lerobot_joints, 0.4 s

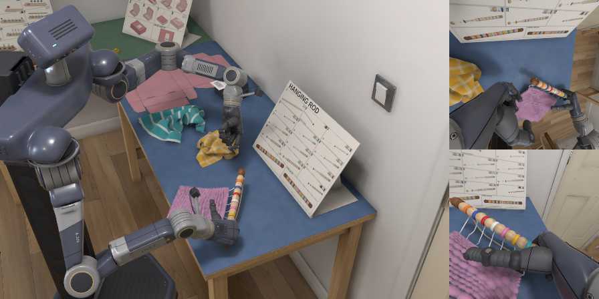R joints 59 31 -83 98 39 -53 31, 505 -78 791, 0 49 -87, 99 9 5, 20, tips 107 0 80, 25 35 78, 5 35 75, -11 37 61, -16 24 67. L joints 58 85 -89 83 121 -79 82, 471 162 958, -33 -90 -28, -33 -17 93, 26, tips 16 -19 107, 16 -75 108, 7 -44 74, -10 -40 66, -22 -39 59. Torso joints 524. Base. Camera 642 -1079 1953, -11 77 -63, 99 12 -2
{"right_j1.pos": 59.4, "right_j2.pos": 31.2, "right_j3.pos": -82.7, "right_j4.pos": 98.3, "right_j5.pos": 39.1, "right_j6.pos": -53.1, "right_j7.pos": 31.0, "right_grip.pos": 21, "right_thumb_x.pos": 106.9, "right_thumb_y.pos": 0.0, "right_thumb_z.pos": 79.7, "right_index_x.pos": 25.0, "right_index_y.pos": 34.6, "right_index_z.pos": 78.4, "right_middle_x.pos": 5.3, "right_middle_y.pos": 35.3, "right_middle_z.pos": 74.6, "right_ring_x.pos": -10.9, "right_ring_y.pos": 37.1, "right_ring_z.pos": 61.2, "right_little_x.pos": -15.6, "right_little_y.pos": 24.1, "right_little_z.pos": 66.8, "left_j1.pos": 58.3, "left_j2.pos": 84.5, "left_j3.pos": -88.8, "left_j4.pos": 82.5, "left_j5.pos": 121.1, "left_j6.pos": -79.3, "left_j7.pos": 82.1, "left_grip.pos": 27, "left_thumb_x.pos": 16.1, "left_thumb_y.pos": -18.6, "left_thumb_z.pos": 106.8, "left_index_x.pos": 16.5, "left_index_y.pos": -75.4, "left_index_z.pos": 108.0, "left_middle_x.pos": 6.7, "left_middle_y.pos": -43.9, "left_middle_z.pos": 73.7, "left_ring_x.pos": -9.6, "left_ring_y.pos": -40.2, "left_ring_z.pos": 65.6, "left_little_x.pos": -21.6, "left_little_y.pos": -39.1, "left_little_z.pos": 59.2, "t1.pos": 524.1, "forward.pos": 0.0, "left.pos": 0.0, "turn_left.pos": 0.0}

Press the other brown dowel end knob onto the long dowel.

{"right_j1.pos": 41.7, "right_j2.pos": 40.7, "right_j3.pos": -77.1, "right_j4.pos": 92.5, "right_j5.pos": 33.6, "right_j6.pos": -56.8, "right_j7.pos": 37.2, "right_grip.pos": 20, "right_thumb_x.pos": 107.3, "right_thumb_y.pos": 0.0, "right_thumb_z.pos": 79.9, "right_index_x.pos": 26.1, "right_index_y.pos": 34.1, "right_index_z.pos": 77.6, "right_middle_x.pos": 5.2, "right_middle_y.pos": 35.2, "right_middle_z.pos": 74.5, "right_ring_x.pos": -8.1, "right_ring_y.pos": 39.0, "right_ring_z.pos": 54.5, "right_little_x.pos": -13.1, "right_little_y.pos": 24.2, "right_little_z.pos": 65.8, "left_j1.pos": 67.0, "left_j2.pos": 92.4, "left_j3.pos": -88.7, "left_j4.pos": 96.0, "left_j5.pos": 114.2, "left_j6.pos": -77.9, "left_j7.pos": 79.4, "left_grip.pos": 27, "left_thumb_x.pos": 16.1, "left_thumb_y.pos": -18.7, "left_thumb_z.pos": 106.7, "left_index_x.pos": 16.5, "left_index_y.pos": -75.5, "left_index_z.pos": 108.0, "left_middle_x.pos": 6.7, "left_middle_y.pos": -43.9, "left_middle_z.pos": 73.8, "left_ring_x.pos": -9.5, "left_ring_y.pos": -39.8, "left_ring_z.pos": 65.2, "left_little_x.pos": -20.9, "left_little_y.pos": -39.4, "left_little_z.pos": 58.4, "t1.pos": 524.0, "forward.pos": 0.2, "left.pos": 0.1, "turn_left.pos": 0.0}
